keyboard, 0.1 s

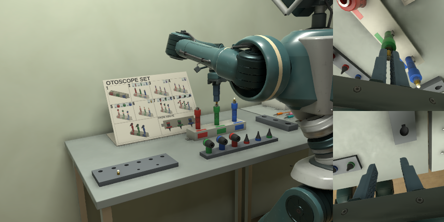R 506 295 1283, 1 100 0, 89 -1 45, 40. L 209 286 1314, 0 100 0, 43 0 90, 8. Base. Camera 1248, -1 24 97, 100 5 0

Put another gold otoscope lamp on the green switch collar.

L> f3 x1
